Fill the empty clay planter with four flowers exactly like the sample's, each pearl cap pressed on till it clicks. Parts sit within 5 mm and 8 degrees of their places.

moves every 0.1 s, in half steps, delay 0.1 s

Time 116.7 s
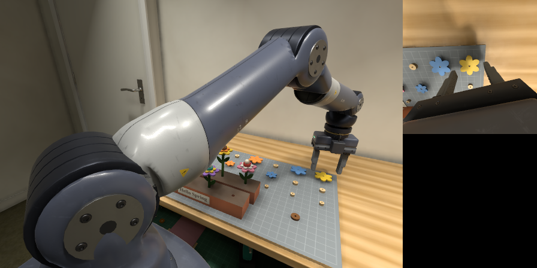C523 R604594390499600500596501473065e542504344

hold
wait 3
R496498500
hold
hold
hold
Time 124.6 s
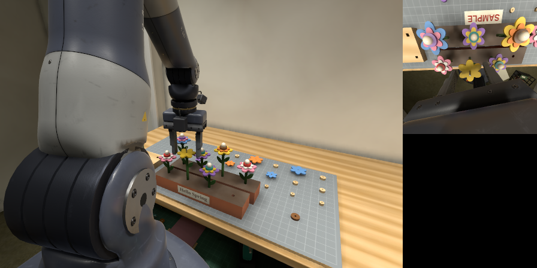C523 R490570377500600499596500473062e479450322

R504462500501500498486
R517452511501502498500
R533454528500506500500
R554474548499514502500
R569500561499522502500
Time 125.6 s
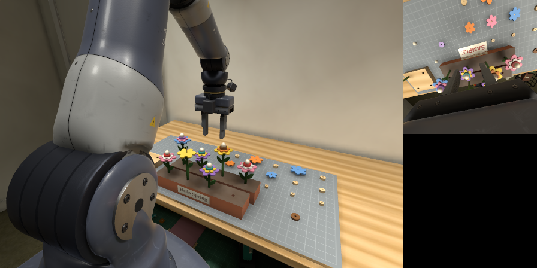C523 R513565399500600499587500451048e489457336

R554564548503524499500
R543572538501522498500
R534574529501520498500
R522566518503516499500
R511556510503510499500
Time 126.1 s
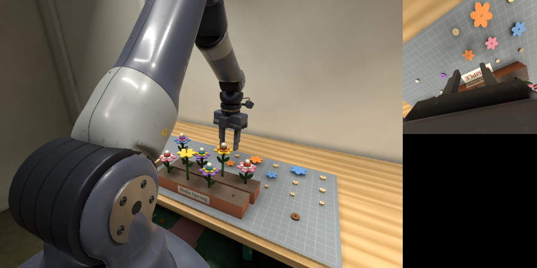C523 R527584411499600499574500433048e500472352

R503542504501506498500
R500530500
R501514498
hold
hold
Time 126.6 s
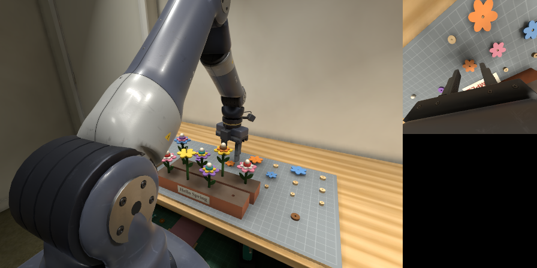C523 R528594413500600500570500429048e503478357

hold
hold
R498512499
R498524499
R500526500
R501520498502500501500
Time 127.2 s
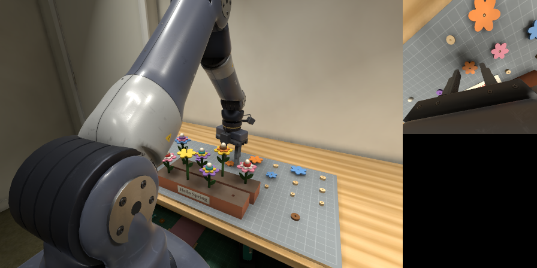C523 R528598413500600500570500429048e503480359

R499510497
hold
hold
R501498498500498500481
hold
R499498497500500500500
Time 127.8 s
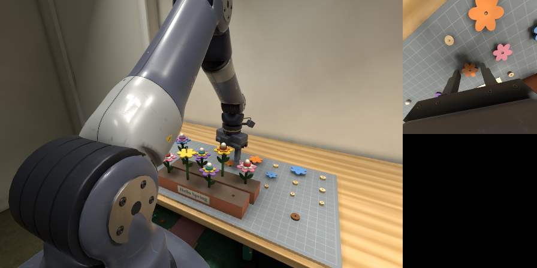C523 R528600413499600500571501429046e504481360

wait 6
R499498497
hold
hold
R499478497
R497456496
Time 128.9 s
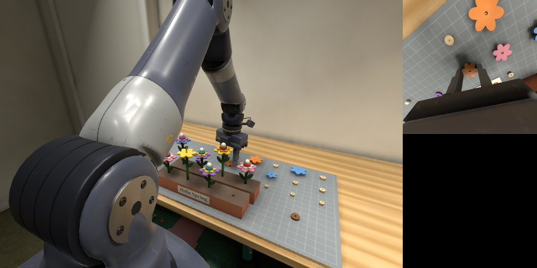C523 R528600413500600500571501429035e504481359

R493432492
R487420486
R475410474
R465410464
R453416453
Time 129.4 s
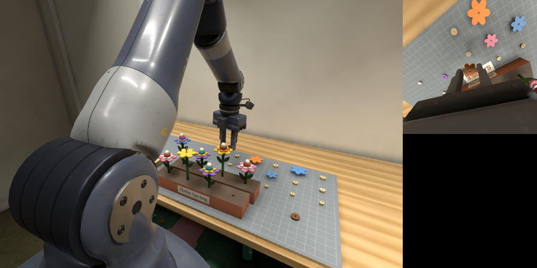C523 R524579409500600501571501429035e499470350

R443428445
R437440440
R432450435
R432462435
R436472437
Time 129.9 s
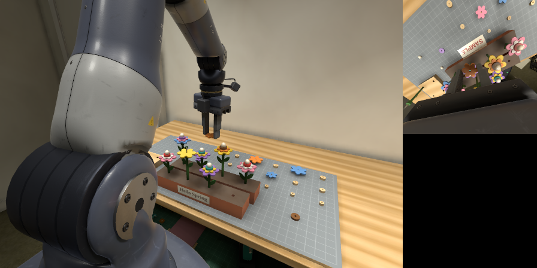C523 R507562393500600501571501429035e486454331

R443482445
R452490454
R466500466
R478504477
R489504487
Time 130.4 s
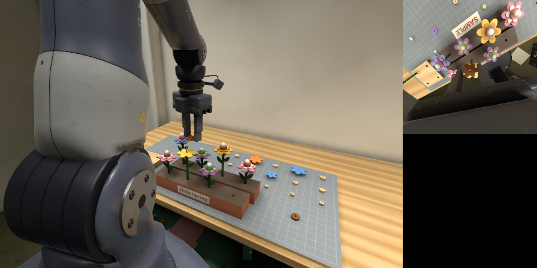C523 R494559381500600500571501429035e479448318

hold
hold
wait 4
R502500501
hold
hold
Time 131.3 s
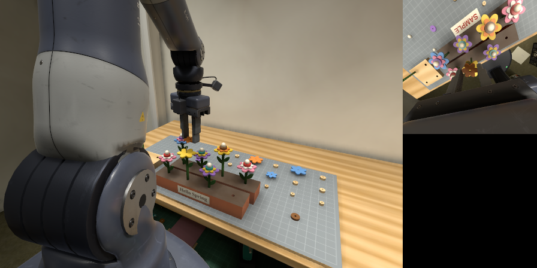C523 R493560380499600500571501429035e478448317

hold
R490504488
R483510480
R486514484
R493516492
R497514494
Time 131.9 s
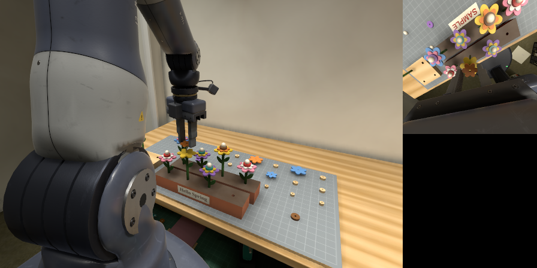C523 R491562377500600500571501429035e478448316

R499514497
R501518498
R501522498
R501516498
R501508498
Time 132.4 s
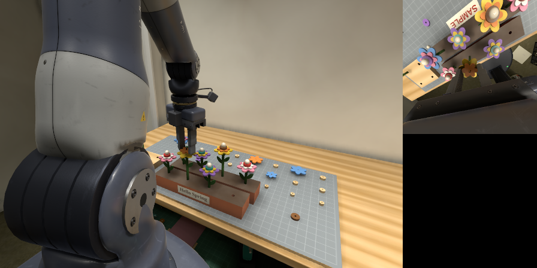C523 R491568377499600500571500429035e478449319

hold
R500500500
R500500500
hold
R501500498500500500510
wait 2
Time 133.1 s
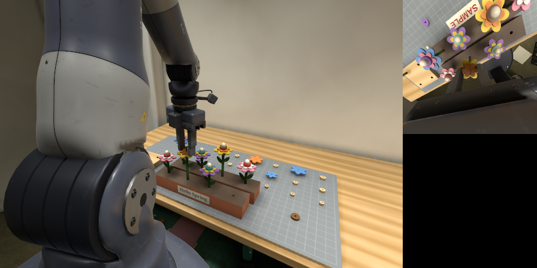C523 R490568377499600500571501429035e478449320

hold
hold
hold
R501478498
R506460497500500500488
R532458485500498500500
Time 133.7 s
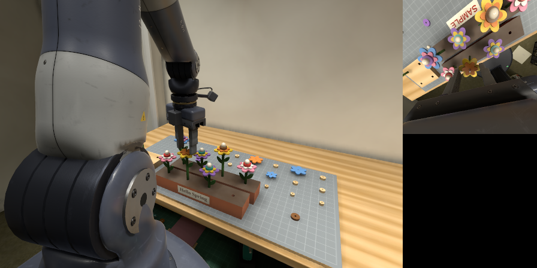C523 R491565377499600500571501429045e478449319

R564468473500496500500
R587486464500494500500
R596506460500492500500
R599520457498490499500
R599526457499488497500
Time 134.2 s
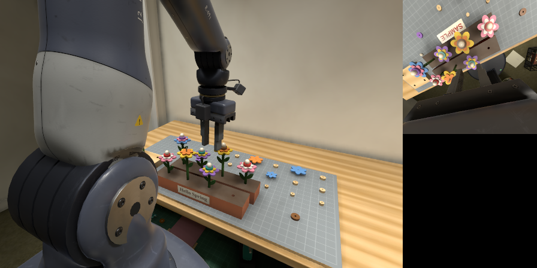C523 R511561369499600500574501433033e482447312

R599532457501488498500
R598536459500490500500
R596540460498490499500
R593544461499490497500
R590550462501490498500
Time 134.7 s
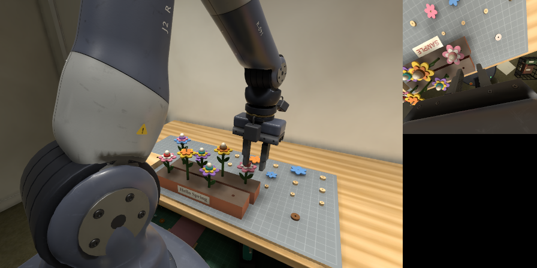C523 R537571358499600500581501441033e495451317

R588556462501490498500
R581560466499490497500
R569564471498490499500
R552564478
R535558485501496498500
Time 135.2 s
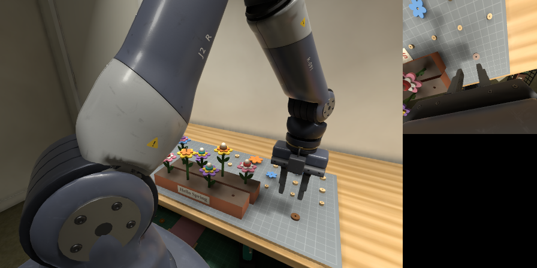C523 R559587350499600500586501449033e515460321

R518546491
R506532497
R501516498
hold
hold
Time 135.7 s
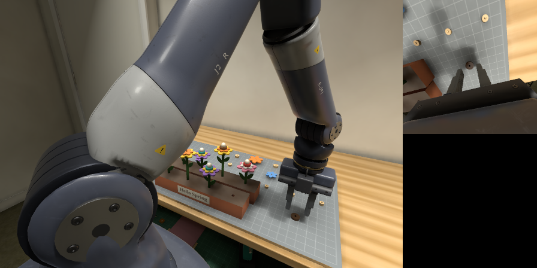C523 R563596348499600501586501450033e524467324

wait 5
R497498501
hold
hold
R501500498
R501508498
R500522500
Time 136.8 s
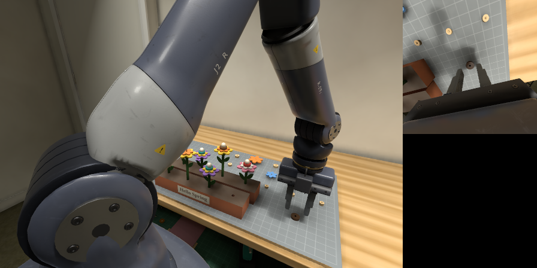C523 R563596348500600501586501450033e524467324

R498528499
R498524499
R498516499
hold
R500500500
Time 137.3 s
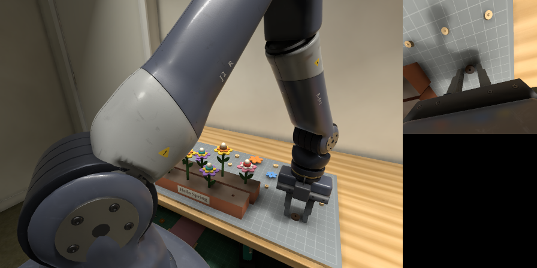C523 R563602348499600500586501450033e527471326

R500500500498500499481
hold
R498498499500500500500
hold
hold
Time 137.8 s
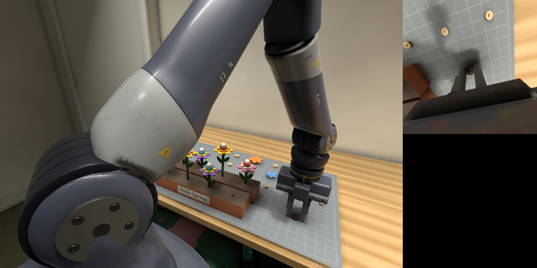C523 R563602349500600500586500450021e527471326

hold
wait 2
R498480499
R495458502
R481438506
R468424513
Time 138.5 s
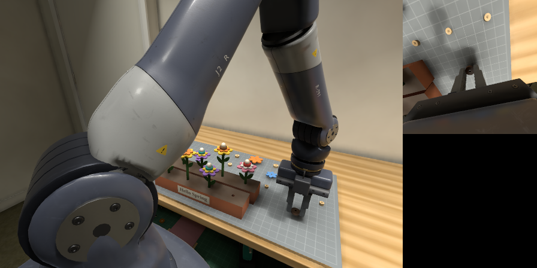C523 R562596349500600500586500450020e524468325

R450420521
R435426529
R424434532
R420442537
R414448539
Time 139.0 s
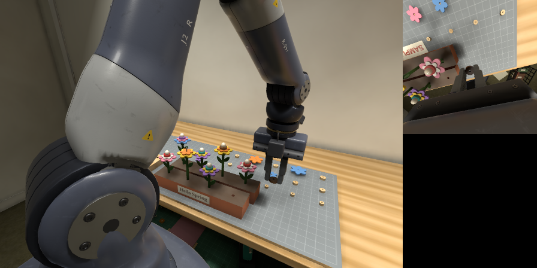C523 R545576356500600500586500450020e505455320

R412456539
R410460543
R408464542
R405468543
R405474543
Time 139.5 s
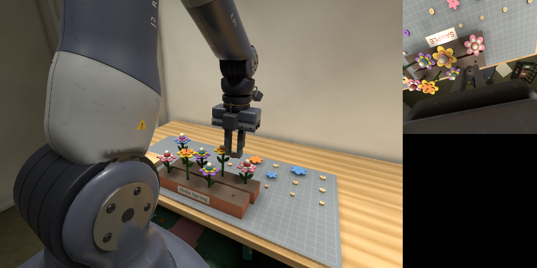C523 R520564367500600500586500450020e488449316

R411480541
R416482539
R428486534
R440492527
R456498520
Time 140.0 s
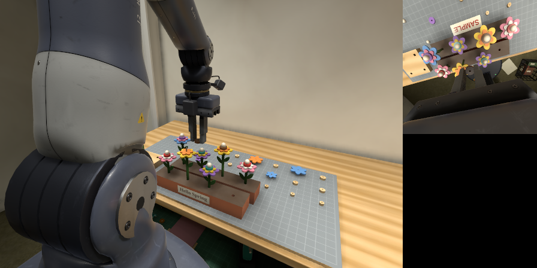C523 R497559377500600500586500450020e479448315

R470502514
R486504509
R496502503
hold
hold
hold
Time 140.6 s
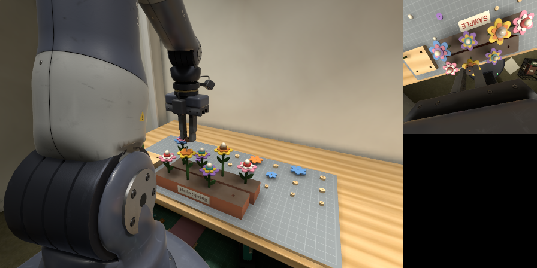C523 R492560380500600500586500450020e478448317

hold
R504498497
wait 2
R501500498
hold
R499500497
R495506488
R491510482
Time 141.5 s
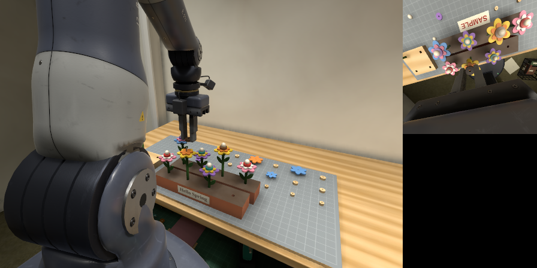C523 R492560380500600500586500450020e478448317

R492512485
R496514491
R497516496
R498514499
R501516498
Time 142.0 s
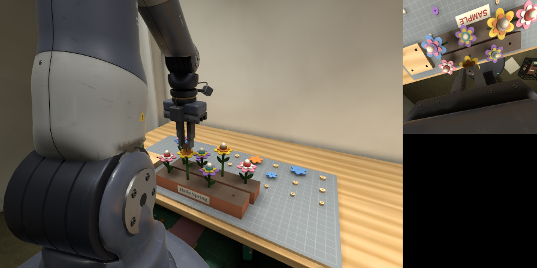C523 R490564377500600500586500450020e478448317

R501520498
R501514498
hold
hold
hold
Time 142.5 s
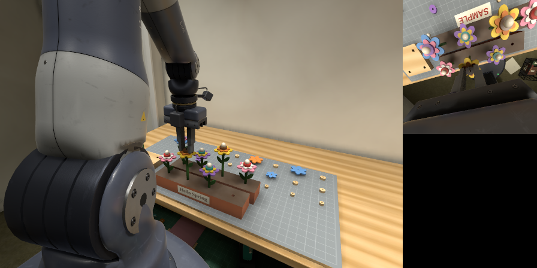C523 R490567377500600500586500450020e478449319

R501498498500500500510
hold
R500500500
hold
hold
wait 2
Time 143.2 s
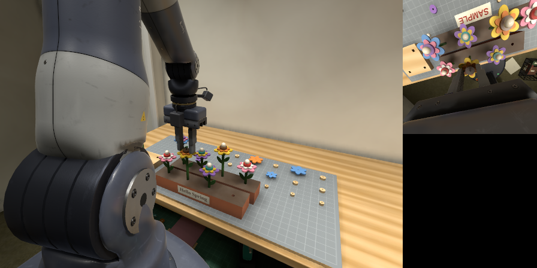C523 R490567377500600500586500450030e478449319

hold
R501482498
R500462500500500500495
R497444514499498502500
R490436533496494503500
R483438554495490502500
R479448570492488503500
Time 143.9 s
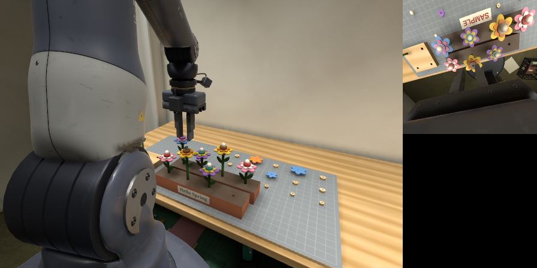C523 R489556381499600499587501451025e477447315

R474468584489486503500
R472494587491486504500
R472526583491486504500
R476554571491486504500
R482574556491486504500
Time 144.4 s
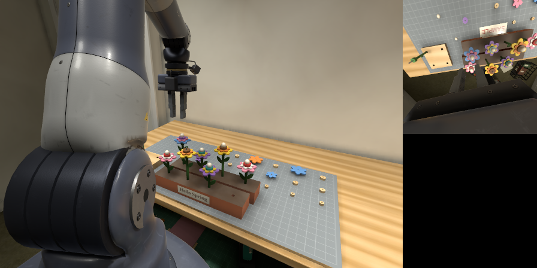C523 R482551403497599490593499463025e477454334

R487586543494486503500
R491592529494486503500
R494594520494486503500
R496590512494488503500
R498582508494490503500
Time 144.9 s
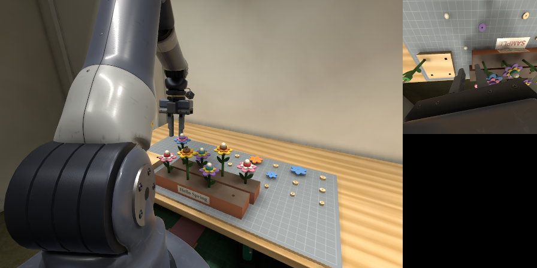C523 R478574414496598481597500476025e477470356

R498570504495492502500
R500554500
R501540498500498500500
R501528498
R499512497
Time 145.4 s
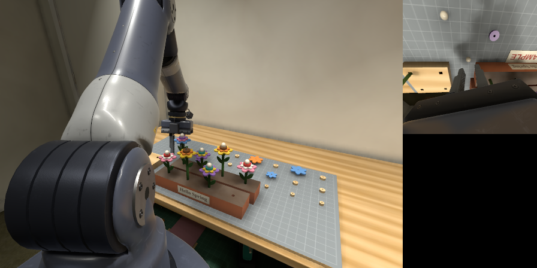C523 R478593416496597476598500482025e477481366

R500502496
hold
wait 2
R501498498
R501506498
R501522498
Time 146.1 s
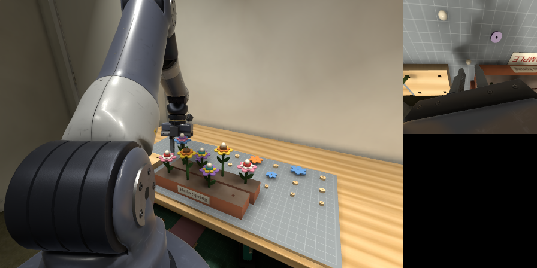C523 R477594416496597476598500482025e477482367

R501530498
R501528498
R501518498
hold
hold
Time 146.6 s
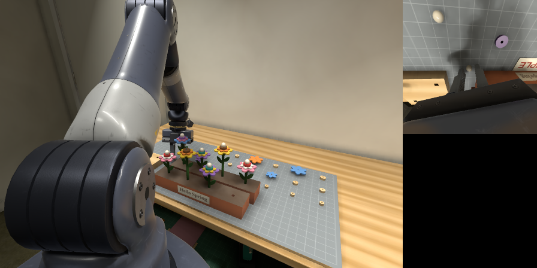C523 R478601416496597476598500482025e477486370

R499498497502500501481
hold
hold
hold
hold
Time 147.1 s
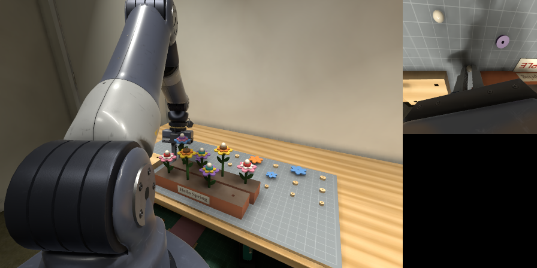C523 R477601416495597477598501482013e477485369

hold
R501478498
R502456496
R503432495500506500500
R503414495499510502500
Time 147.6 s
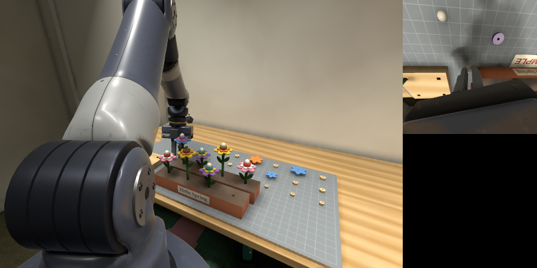C523 R478595416495597477598500482012e477483367

R503402490499512502500
R505396487498514499500
R508394480498516499500
R511396474500516500500
R515400463500516500500
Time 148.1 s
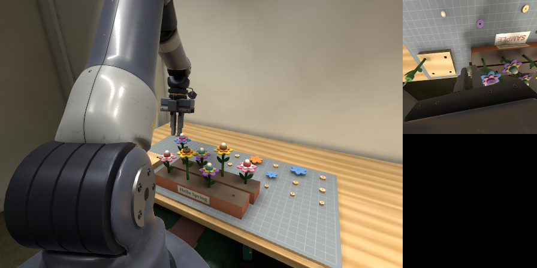C523 R479567412492597477595501469012e478469355

R518410448500514500500
R527428431500514500500
R533456416497516501500
R535492412497514501500
R533518416500512500500
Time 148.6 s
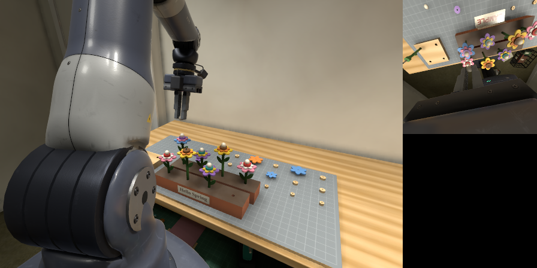C523 R486549395488597479589501455012e480455335

R527532431500510500500
R521536448498506499500
R514532464
R508524480
R504512488
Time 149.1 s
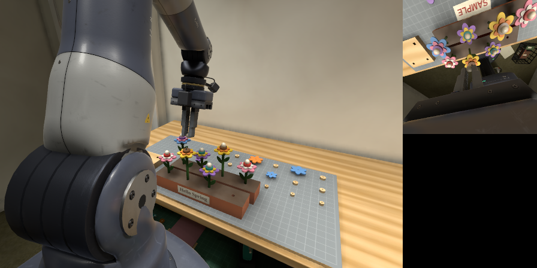C523 R492558380487597479586500450012e482452327

hold
hold
R500500500
R499500497
R495506488
R491510479502500501500
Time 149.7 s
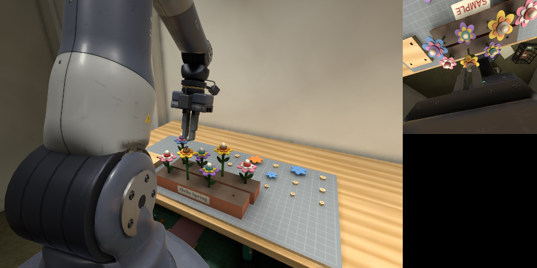C523 R492559379487597479586500450012e482452327

R490514481
R495516488
R498516495
R501514498
R501510498
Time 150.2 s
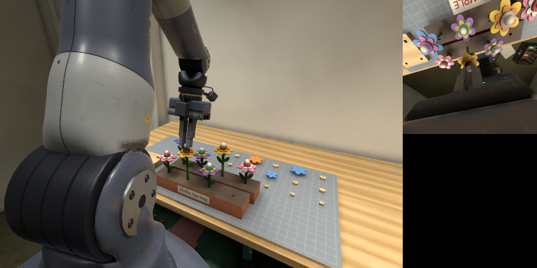C523 R490563376487597479586501450012e481451326

R501506498
R501504498
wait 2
R501506498
R499512497
R499516497
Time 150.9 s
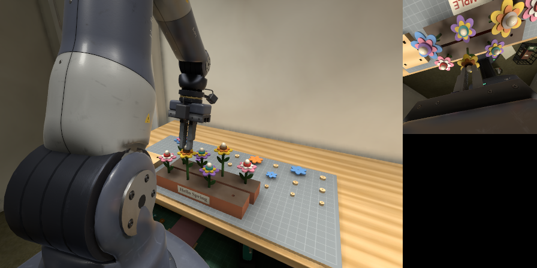C523 R490565376487597480586501450012e482452328

R499518497
hold
hold
R500506496
R500498496500500500500
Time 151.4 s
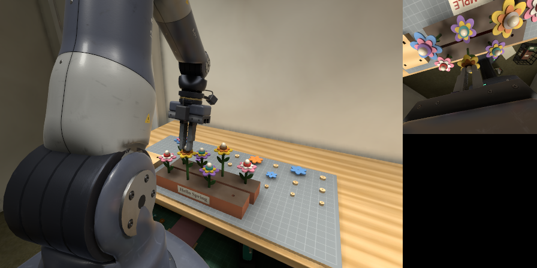C523 R490566376487597480586501450012e482452328

R501492498
R501490498
R501492498
hold
hold
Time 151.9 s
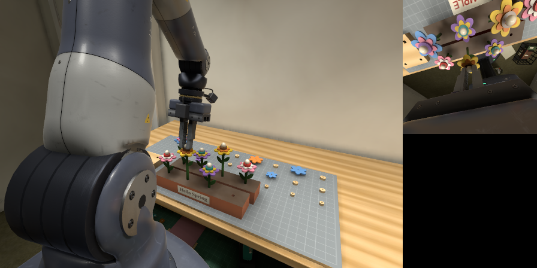C523 R490564376487597480586501450012e482452327

hold
R501504498
R501510498500500500510
hold
hold
hold
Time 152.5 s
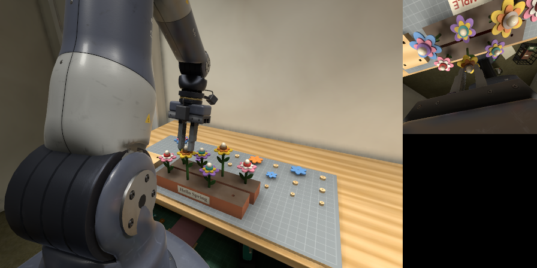C523 R490566376487597480586501450022e482452328

hold
hold
R498482499
R495466504501500498508
R478464525503500499500
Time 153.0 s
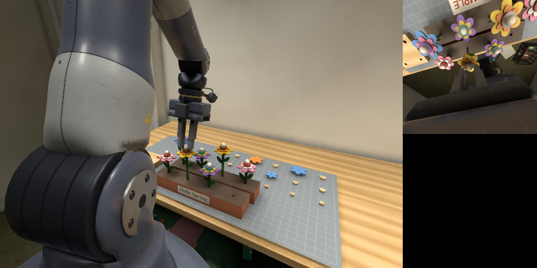C523 R490563376487597480586501450022e481452327

R455472547504500497500
R441484564506500497500
R436494570509500496500
R434500574510500494500
R433502571510500494500
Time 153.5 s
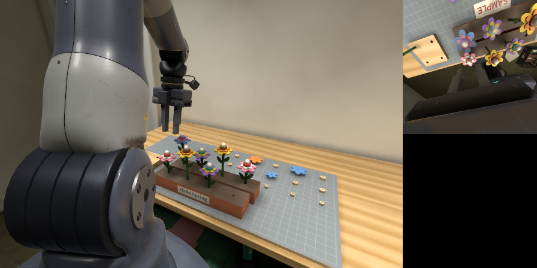C523 R476558392491599485587500450030e476452330

R433504571511502497500
R434506574511500497500
R434508574512500495500
R434510574512500495500
R441512566509500496500
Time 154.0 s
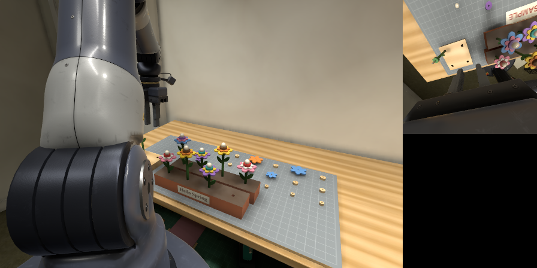C523 R457560412496600495586500450030e468459342

R445512562509500496500
R452512552508500497500
R463512540
R474512527
R484510517
